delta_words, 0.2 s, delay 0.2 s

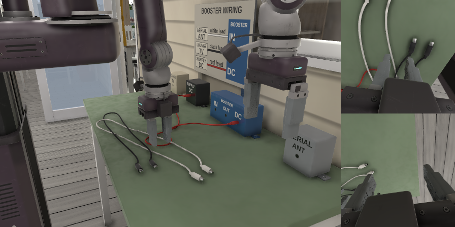R 181 194 470, 0 100 0, 39 0 -92, 94. L -36 317 656, 1 100 0, -88 1 -47, 30. Base. Camera 1145, -1 35 94, 100 2 0

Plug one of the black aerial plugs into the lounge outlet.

R right 0 tipaway 0 L left 23 down 15 near 17 cw 10 B500500500
